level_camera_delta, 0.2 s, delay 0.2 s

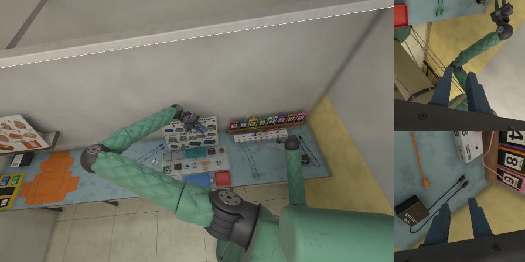R 540 1239 603, 40 78 48, -3 -51 86, 28. L -69 979 580, 76 53 -39, 62 -76 17, 22. Base. Camera 1422, -10 85 51, 99 11 0

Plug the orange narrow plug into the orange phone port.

R509492486473474466500 L500500500 B500500500
